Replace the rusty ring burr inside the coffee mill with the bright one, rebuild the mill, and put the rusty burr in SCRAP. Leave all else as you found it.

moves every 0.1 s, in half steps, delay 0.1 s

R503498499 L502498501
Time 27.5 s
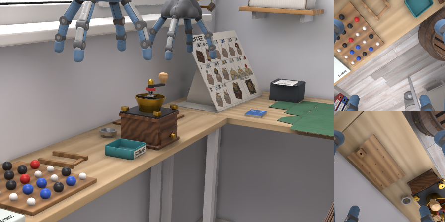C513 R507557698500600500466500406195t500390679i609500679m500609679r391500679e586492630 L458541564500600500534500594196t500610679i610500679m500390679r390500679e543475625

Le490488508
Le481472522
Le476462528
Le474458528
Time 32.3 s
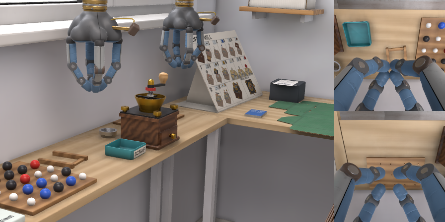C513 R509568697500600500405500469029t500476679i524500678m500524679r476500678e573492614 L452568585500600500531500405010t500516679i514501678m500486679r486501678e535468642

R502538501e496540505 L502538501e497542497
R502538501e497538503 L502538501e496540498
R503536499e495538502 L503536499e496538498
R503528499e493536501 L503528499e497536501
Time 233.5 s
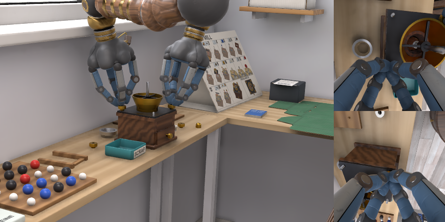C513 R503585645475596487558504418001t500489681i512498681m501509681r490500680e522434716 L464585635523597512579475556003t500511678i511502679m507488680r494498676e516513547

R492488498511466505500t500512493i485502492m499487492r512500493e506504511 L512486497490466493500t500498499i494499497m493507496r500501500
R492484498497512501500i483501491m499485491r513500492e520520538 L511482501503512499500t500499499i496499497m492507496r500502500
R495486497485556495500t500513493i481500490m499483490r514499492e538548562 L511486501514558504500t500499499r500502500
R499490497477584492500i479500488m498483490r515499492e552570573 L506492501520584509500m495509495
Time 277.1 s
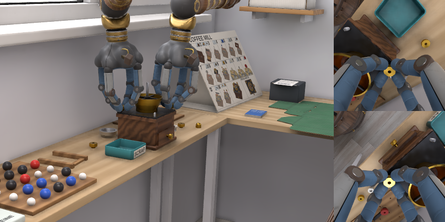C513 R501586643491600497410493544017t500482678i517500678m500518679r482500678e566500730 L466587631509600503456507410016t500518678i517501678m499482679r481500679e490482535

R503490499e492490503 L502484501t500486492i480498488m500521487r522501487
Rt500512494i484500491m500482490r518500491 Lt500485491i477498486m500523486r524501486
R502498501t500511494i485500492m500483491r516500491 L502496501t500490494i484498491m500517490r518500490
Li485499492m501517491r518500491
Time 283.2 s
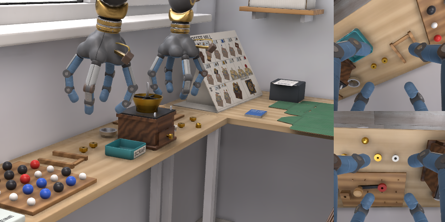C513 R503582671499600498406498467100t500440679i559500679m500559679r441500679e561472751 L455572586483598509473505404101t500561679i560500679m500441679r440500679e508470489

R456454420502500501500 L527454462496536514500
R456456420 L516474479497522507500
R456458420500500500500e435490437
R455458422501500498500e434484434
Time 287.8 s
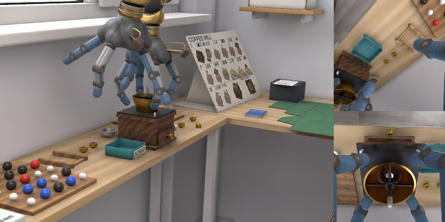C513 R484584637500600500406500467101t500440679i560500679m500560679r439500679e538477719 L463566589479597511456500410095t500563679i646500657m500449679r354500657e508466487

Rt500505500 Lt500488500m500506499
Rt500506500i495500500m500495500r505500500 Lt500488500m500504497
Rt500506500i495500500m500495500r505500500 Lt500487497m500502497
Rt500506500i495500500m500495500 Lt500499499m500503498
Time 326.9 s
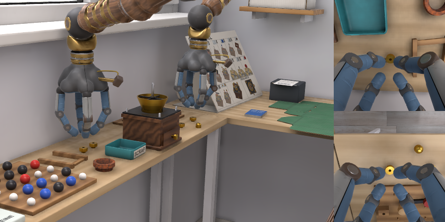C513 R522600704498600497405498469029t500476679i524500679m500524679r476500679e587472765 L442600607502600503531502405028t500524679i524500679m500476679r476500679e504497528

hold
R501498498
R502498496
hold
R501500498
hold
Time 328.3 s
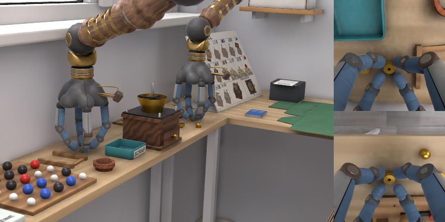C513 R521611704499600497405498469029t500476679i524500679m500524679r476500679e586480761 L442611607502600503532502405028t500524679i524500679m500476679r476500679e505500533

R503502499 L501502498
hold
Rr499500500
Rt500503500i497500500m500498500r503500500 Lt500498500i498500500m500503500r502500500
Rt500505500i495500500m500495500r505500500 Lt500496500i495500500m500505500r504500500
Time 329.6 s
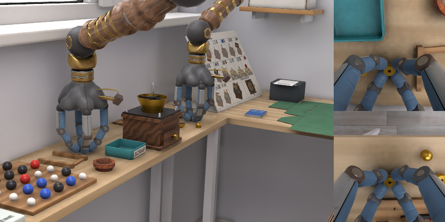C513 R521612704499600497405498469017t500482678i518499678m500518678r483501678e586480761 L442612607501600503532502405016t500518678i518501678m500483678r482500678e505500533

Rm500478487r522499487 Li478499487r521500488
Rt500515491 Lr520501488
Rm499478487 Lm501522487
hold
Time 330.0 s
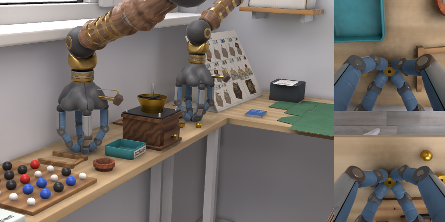C513 R521612704499600497405498469016t500483678i518499678m500518678r483501678e586480761 L442612607501600503532502405016t500518677i518501678m500483678r482500677e505500533

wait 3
L502500496
hold
hold
Ri478503487r522497487
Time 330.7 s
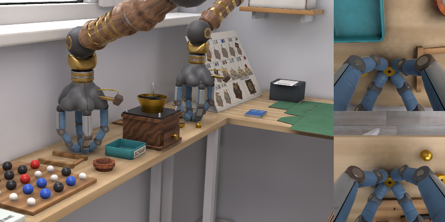C513 R521612704498600497405498469016t500483678i518499678m500518678r483501678e586480761 L442612607501600503532502405016t500518677i518501678m500483678r482499677e505500533

hold
R503494499 L501496498
R503474499e494482508 L501474498
R500452496e495472515 L504450500500502500500
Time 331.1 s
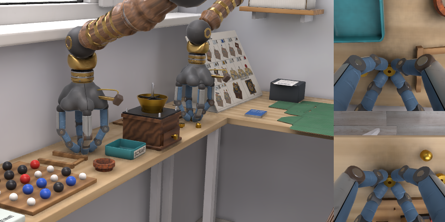C513 R521610704498600497405498469016t500483678i517502678m498518678r483498678e586478762 L442610607501600503532502405016t500518677i518501678m500483678r482499677e505499532

R495440473499512502500i479499488m503478487r522502487e496482509 L514438509501514498500
R489438447499526502500 L526436521501528498500
R481440427499532502500i480496488r523504486 L534436531501534498500
R478444415499532502500 L544436538502536496500e476472500
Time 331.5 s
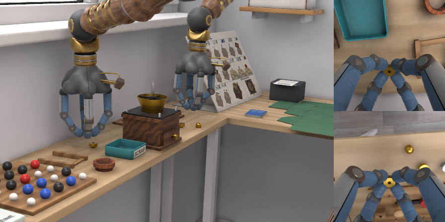C513 R519598696497600497402496482016t500483678i517502678m499518678r483498678e586477762 L446598610502600503518503402016t500518677i518501678m500483678r482499677e503495527

R478448408499530502500 L551438543502536496500m502522487r521502488
R477450408499528502500e462530463 L551440543502536496500
R477454406499528502500e458532457 L555442548502538496500
R478456404497528503500e456534451 L555446548502540496500
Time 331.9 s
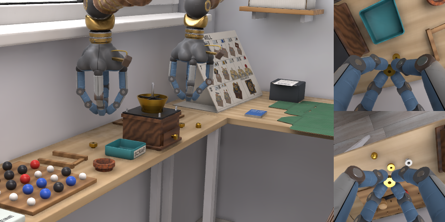C513 R514586676495600497400495505016t500483678i518501678m499518678r483499678e578484754 L457584620505600503489504401016t500518677i518501678m500483678r482500678e498490527

R477458403497530503500i479496487r522504486e457536445 L554458545503542495500
R476462405498532504500e456538438 L549472542503540495500
R477468406498532504500e460540433 L531498528502528496500
R480480414497530503500e467540434 L515518511501516498500
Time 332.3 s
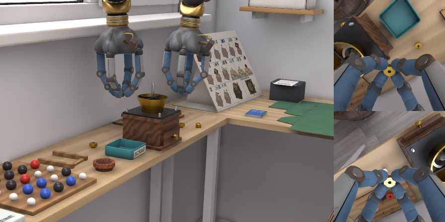C513 R508577654493600497405494529016t500483678i518497678m502518678r483502678e569493740 L468576630508600503460506408016t500518677i518501678m500483678r483500678e495486531

R487502441497524503500i478503487m498478487r521497488e481532450 L505516503503508499500
R495520469499518502500
R499516488i478505487m495479487r520495488
R503504499499502502500
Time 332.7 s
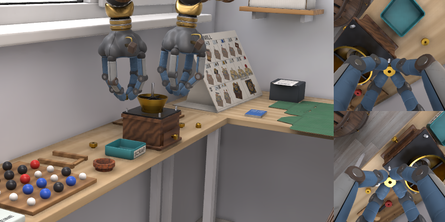C513 R505579642492600498411494545015t500483678i518496678m503518678r484503678e567498732 L468579630509600503455507411016t500518677i518501678m500483678r483500678e495487532

R503498503i478506487r520495487
hold
Li478498488m503522487r521503487
hold
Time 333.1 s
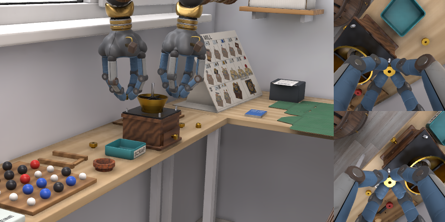C513 R505579643491600497411493545016t500483678i518498678m500518678r483502678e567498732 L468579631509600503455507411016t500518677i518501678m500483678r483500678e495487532

R503506499 L503506499
R501520498m499478487r522496487 L505518503
R500524500 L507522503
R500520500 L505520503
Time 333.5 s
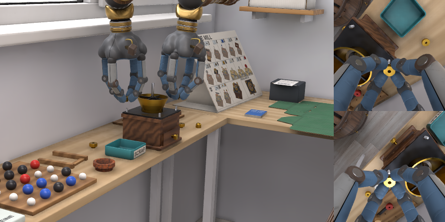C513 R505582643491600497411493545016t500483678i517499678m500518678r483501678e568500731 L469583631509600503455507411016t500518677i518501679m501483678r483500678e496489532

R500518500 L504516502
R503514499 L504512502
R502512501 L502510501
R502512501i479505488r522495487 L503512499
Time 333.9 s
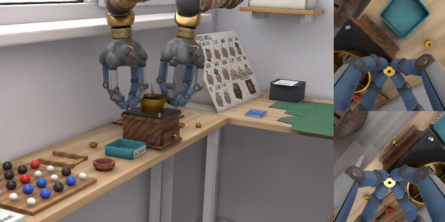C513 R505586643491600497411493545016t500483678i517499678m500518678r483501678e568501730 L469586631509600503455507411016t500518677i518501679m501483678r483500677e497490534

R502510501 L503510499i478497486
hold
hold
hold
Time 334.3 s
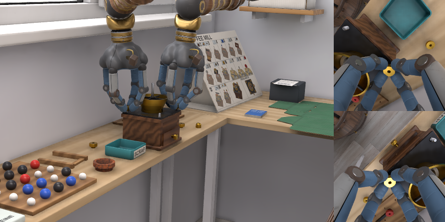C513 R505587643491600497411493545016t500483678i518500678m500519678r483501678e569501730 L469588631509600503455507411016t500518677i518500678m501482678r483500677e497491534

Rt500507496i489502494m500488494r511498494 Lt500493497i488499494m501512494r511502495
Rt500501500i499500500m500499500r501500500 Lt500501500i499500500m500501500r501500500
Rt500499500i501500500m500501500r499500500 Li501500500m500499500r499500500
Rt500498500i502500500m500501500r498500500 Lt500502500i501500500m500499500r499500500
Rt500498499i502500499m500502499r498499499 Lt500502499i502500499m500498499r498500499
Rt500497499i502500499m500502499r498499499 Lt500503499i502500499m500498499r498501499
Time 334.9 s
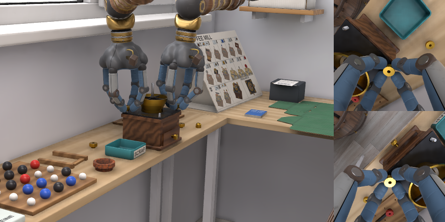C513 R505588643491600497411493545021t500480678i521499679m500521679r480501678e569501730 L469588631509600503455507411021t500520677i521500679m500480679r480499678e497491534

Rt500497500i503500500m500504500r497500500 Lt500502500r498501499
Rm500504500 Lt500500501
hold
Lt500500501i502500500m500498500r498500501
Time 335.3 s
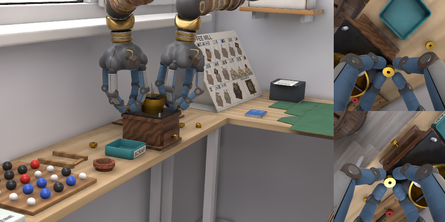C513 R505588643491600497411493545027t500478678i523499679m499524678r478501678e569501730 L469588631509600503455507411024t500521678i523500678m500478678r478500677e497491534

Lt500502501i502500501
Lr497500502
Lr498500501
R503492499e494492504 L502492501t500501500m500499501
R504480500e492488507 L500480500
R506468501 L498466499
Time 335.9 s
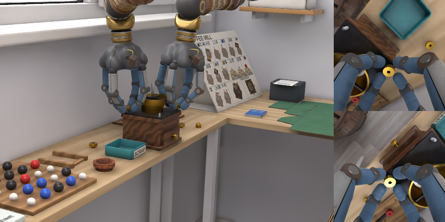C513 R505586643491600497411493545028t500478678i523499679m499525678r478501678e568500731 L469586631509600503455507411028t500523678i524500679m500476679r476500678e497490533

R506460501m501500500 L499458497
R506466501501476503500t500503501i495501501m501496501r504499501 L501464498496476498500t500496501i494500500m500506500r504500501
R504484502506432507500i495501501e460446525 L502484501492432494500e510516507
R500498500510402511500t500504500i495501499m500496500r504499500e443424529 L502498501492404490500t500495500m500506499r505500500e521534512
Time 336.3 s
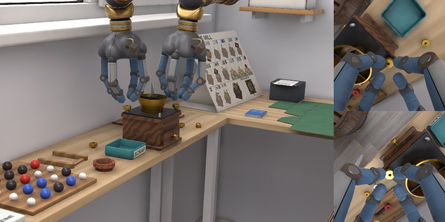C513 R506579643490599497405491531025t500479679i522500680m500524679r479500679e564494735 L469579631509600503470506405025t500522679i522500679m500478679r477500679e497490532

R497502501510394516500t500505500i493500499m500494500r506500500 L502504501490394484500t500494499i494500499m500506499r506500499
R500502500511392518500t500505500i494500500m500494500r506500500e450420523 L503504499489392482500t500494500i494500500m500506500r506500500
R503502499515392520500t500505500i495500500m500494500 L505504498484392482500t500495500i494500500r505500500e528536520
R503502499519394520500t500505500i494500500m500494499r506500499 L503502497482394483500t500495500i494500500m500505500r505500500
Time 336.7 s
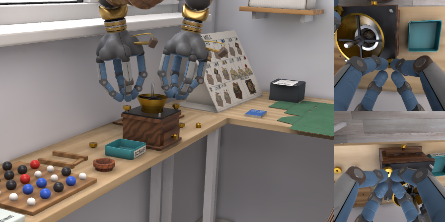C513 R505580643480598494415480451014t500484679i515500680m500518680r485500680e552476739 L469580631519598506549496413011t500515679i515500679m500485679r483500679e504500535

R504502500520398518500t500505500i494500499m500494499r506500499e436412490 L504502500478396485500t500495499i494500499m500506499r506500499
R502500501522400515500t500505500i494500500m500494500r506500500 L503502499477398487500t500495500i494500500m500506500r506500500e521526521
R500498500526402510500t500506500i494500499m500494500r506500500 L502500501477402492500t500494500i493500499m500506500r506500500
R503498499527404508500t500506499m500493499r506500499 L502498501475404493500m500506499r507500499
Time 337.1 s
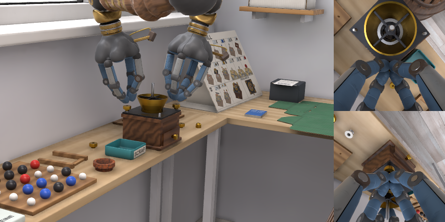C513 R505581642473596491489488401005t500488681i511500681m500513681r489500681e537456734 L469581631525597508596476486004t500511680i512500681m500488681r488500681e511506539

R503500499525404507500t500505498i493500497m500494497r507500497e434408438 L504498500475404493500t500494497i490500495m500509495r509500496e520524523
R502498501527404508500t500507496i490499495m500490495r510499495 L503498499474404495500t500493496i490500495m500510495
R502496501527406508500m500491495 L502498501474404495500i491500495e521520521
R502498501527408508500t500507496m500490495 L504500502477404494500t500492497i490500495m500510495r510500495
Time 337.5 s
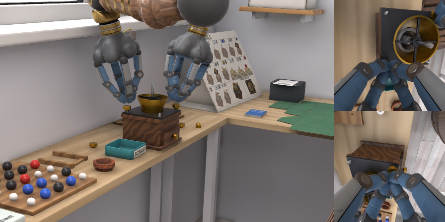C513 R505581642473596491552507415003t500489681i511501681m500512681r489501681e524437719 L469581631525597507582475552002t500510681i511500681m500489681r489500681e516512543

R502512501520434505500e470462442 L503512499484434497500
R503528499i491500495m500491495r509500495e497522488 L504530500494476499500t500494496i491500495m499509495r509500495
R504526502493526497500e525562540 L504526502505526503500t500495497i492500496m499507496r507500496
R501518503479572493500t500507496i491501497e545580569 L505520504517570506500i494498496e476480491
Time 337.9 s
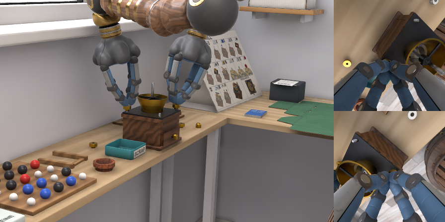C513 R505583642473596491578516440003t500488681i509499680m499511680r489500681e522437716 L469583630525597508557479579001t500511681i510501681m499490680r488501681e519514545

R501518503473594492500t500507496i492502498r509501496e559596578 L505518504523594506500t500493496i492498496m501508496r510499495e469476486
R501516498471598491500t500507496e568604573 L505518503525600507500t500493496i493498496r510499495e471478487
R501516498471600491500t500507496i494503498m501493496r509501496e576608564 L505516503525600507500i493497496r509499495e472478489
R500516496471600491500i495504497r509500495e581612553 L507516503524600505500t500494496m502506497r509499495e473476492
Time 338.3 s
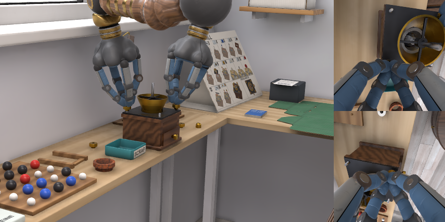C513 R505583643474596492522497403005t500487681i507498680m499512680r489499682e536455733 L469583630523597508595475521000t500511681i510501680m499492679r488501681e512508540

R500516496470600493500t500507496i497505496e584612541 L507514503524600505500i494497496r509499495e472476494
R503516495472598494500e588610530 L509514504526600505500r509499495e475476493
R503514495472596494500t500506496i496506499e589610517 L510512502526598505500m503503498e477476494
R501512494470596493500t500508496i494505499m500491496r510501495e591606507 L510512502524596505500i493498496e476476495
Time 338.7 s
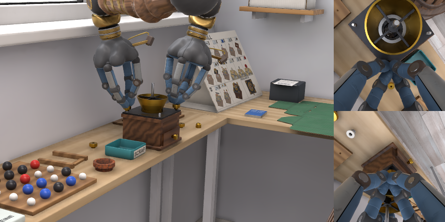C513 R505584644474596492443478421005t500487681i507498678m500512680r490499681e554477740 L469584631524597507578486439000t500512680i512500680m498495677r487504681e506502537

R499512493472596494500t500510495i492504498m500489494r512501494e590604495 L508510502524596505500m504501499r509498495e477476498
R497514492472596494500r513501494e592602483 L507510503526596505500t500494496e478476499
R495514496472596494500i492503497e592598472 L507510503526596505500m504501499r508498495e480476500
R497512497474596495500t500511495i490502496m501487493r515500493e593594461 L507508503524596505500t500493496i491499495m504502499r509498495e479478502
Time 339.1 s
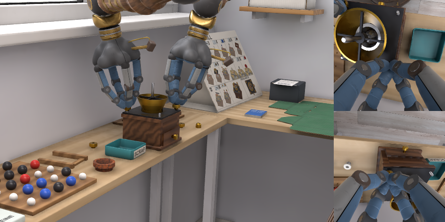C513 R505584643475596491405474484006t500487681i506500679m499513681r490500682e573497738 L469584630523597507517503402000t500512680i512500680m498495676r487504680e501497535

R497514497474596495500t500513494i489501495m501485492r516500492e589592451 L509508504524596505500t500488494i484499491m503509495r517498491e480478504
R495514496472596494500i487501493m501484491r517500490e587586441 L509508504524596505500t500485493i480499489m503513493r521497489e481478502
R496514494472596494500t500514493i485501492m500482491r518500490e585580431 L510508502524596505500t500484492i479500488m502514492r522497488e483480503
R497514492472596494500t500515492i483500490m500481489r519500489e583574421 L510508502525598503500t500487493i479500492m502513495r519497490e485482504
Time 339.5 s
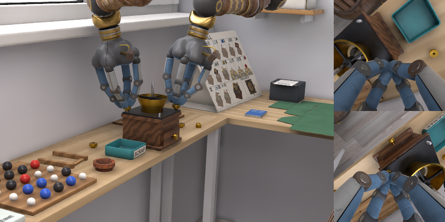C513 R506583644475596492418483555005t500488681i507500681m500513681r491501681e592515727 L468584630523597507448518417000t500511680i511500680m498495677r487503681e497491535

R497514492472598494500t500516491i481500489m500479488r520499488e577568414 L510508502527598504500t500491496i485500496m502508499r514497494e485482504
R495514491472598494500t500516491i480499488m500478487r522499487e572560410 L512510503526596505500e488482503
R493514492473596496500t500517491i479499488m500477487r522499487 L510510502524596505500t500489495i486500491m503508495r516497492e489484506
R492512494473596496500t500517490i478499487m500476486r523499486 L511510501524596505500t500488494i486500490m503509493r517497491e489486506
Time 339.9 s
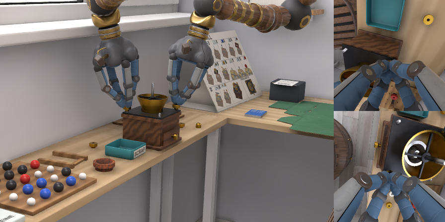C513 R506583643475596492467500595004t500489681i507501681m500513681r491501681e608528709 L469583631524597507408525469000t500511681i510500683m497495680r486503682e493486535

R491508496474590495500 L508508502524588505500t500488494i485501490m503510493r518497491e490486502
R491496496484556497500t500517490m500476485 L508496502514556502500t500487493i479501491m502514493r521497489
R492486498497514503500 L508484502504514500500t500486492i477501490m502516492r522497487
R496480500508468506500 L506480501495466497500t500484492i476501489m502517492r523497487
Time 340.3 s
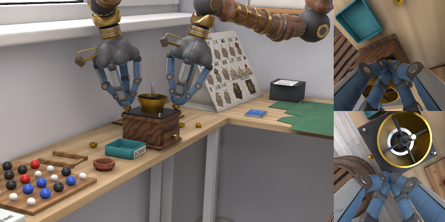C513 R506583642475596491517513598004t500490681i507501681m499513682r490502682e613532698 L469583631524597507404522520000t500511681i511500683m498494679r487503682e491483534

R499480502516432508500t500510494i487499493m501484491r516498491 L505482498485430495500t500484491i475500486m502518490r524497486
R504482506517416506500t500506496i495500495m500491495r508499495 L503484495483416494500t500489494i484500489m502510493r517497491e511512490
R505478509515412505500 L500480496485412495500t500491495i489500491m502506495r514497493e512512484
R505474509515412505500t500507496i495501495r508500495 L500474496484410497500t500490495i487500491m502507495r515497492
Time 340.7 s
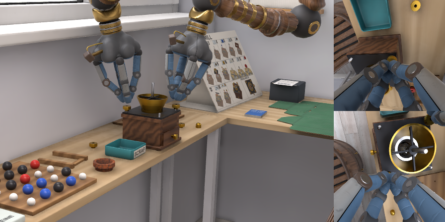C513 R505578643476597489457500590005t500488681i508501680m500513681r490500681e604526713 L469578630522597511412524458000t500510681i511499683m498494680r487502682e494486530

R506474507515410505500m499491495r508500495 L498474495485410495500t500489494i484501490m502511493r518498490
R506474507514408504500t500506496i494501496e430434584 L498474495487408494500t500489494r518498490
R506476507514408504500m499492495e428426579 L500478496485406493500i484501491m502510494r517498491
R506482505515406507500e430424569 L499484497486406491500t500493496i489501494m502506497r512499494
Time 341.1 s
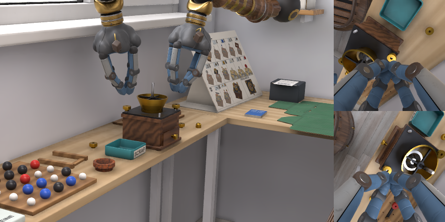C513 R506573644481597486413489548005t500488680i509501680m499513681r490501681e589512731 L468573629518597514455521413000t500509681i512499682m498493679r487502682e500491526

R505488504512420508500e443434553 L501490498489420490500t500495497i492502495m503503498r509499495
R503494503505458504500m499492496r508501496 L501494498494458495500
hold
Rt500505497i495500497r507500496 Lm502504497r510500495
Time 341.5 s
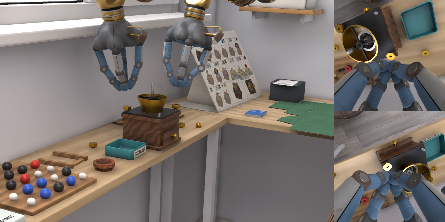C513 R507571645483597485401483503006t500488680i509501679m499514681r490501681e582503738 L467571629516598515500515401000t500510681i513499682m499492679r487502682e503494525

R503498499 L503500499500500500500t500494497i490502495m502505497
hold
R503500499500498500500m498492496 L502500501t500494496m502505497r510500494
R502504501506470505500 L504502502494472495500
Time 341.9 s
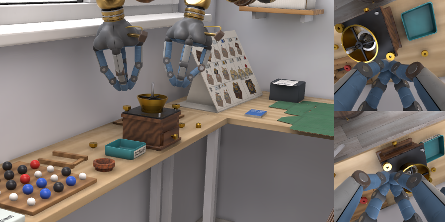C513 R507571644483597484401483503006t500488680i509501679m499514681r490501681e582503738 L467571629516597515500515401000t500510680i512499682m499492679r487502682e503495525

R500510500514432513500 L504508502485432489500e512522521
R499514497518410517500t500505497i495501497 L505516504481410484500i491503495e516530527
R498520495522406519500 L506522507477404483500m501504497r510501495e519532535
R496526494524406520500 L506528505475404482500e518532542
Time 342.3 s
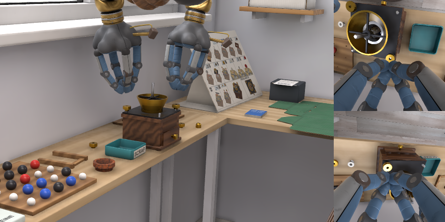C513 R506576644480597487428476435006t500488679i509501679m499514681r490501681e569489743 L468576630520597512566496425000t500510680i512500681m499492678r487502681e507501531

R496528494527406519500m499493496 L508528506474406484500t500494497r509501495e518530542
R498526495527406519500r507499496 L508526506474406486500i492503495e518528542
R500520496527406517500t500504498i496500498 L507520503473406487500r509500495e518524537
R501514498529406513500 L505514503472406489500e518522533
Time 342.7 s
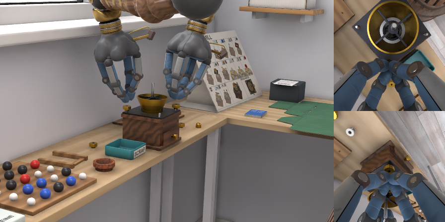C513 R505581643474596490485486402006t500488679i509501679m499514680r490500680e552473741 L469581631524597509596478482000t500510680i512500681m499492678r487502681e512507539

R501506498526406510500t500504497i496500497e417408466 L504508502473404492500t500495497e521524527
R500500500525406507500r506500496 L502502501475404493500e524524524
R502498501527406508500 L503498499477404494500
R503498499527406508500m499494496 L503498499476404495500t500495497i492503496e523518522
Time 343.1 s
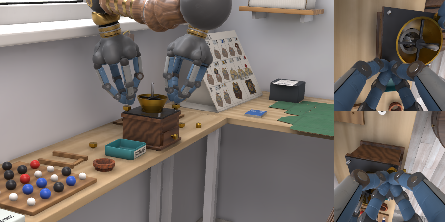C513 R505582643473596491563511423006t500488679i509501678m499513680r490500680e535453732 L469582631525596508573476563000t500510680i512500681m499492678r487502681e518513544

R503506499522424506500i496500498 L504506500480424495500m502503498r508500496
R502518501510462502500t500504498e490498484 L504520500490462498500
R504522502496510498500t500499500i501500501m499498500r501500500e530556525 L502522501501510503500i493503496
R503516503483560494500t500500499m500501501e557582548 L504518502513560506500
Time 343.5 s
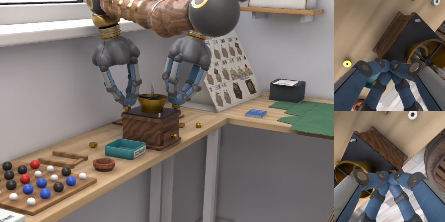C513 R505584642473596491573514434006t500486680i508499678m498511678r489498680e531450728 L469583631524597508564478574000t500511680i510501679m499492678r487502681e520515546

R501514503476590491500t500501499r502501499e573600551 L504518502522590506500t500495497
R499514502473598492500t500501499m501501501e580606546 L504516500524598505500i496501498m501503498
R500512500473598492500m501502501r502501498e583606534 L504516500525598507500t500496497
R501512498473598492500e587606522 L504514500525598507500i497501498
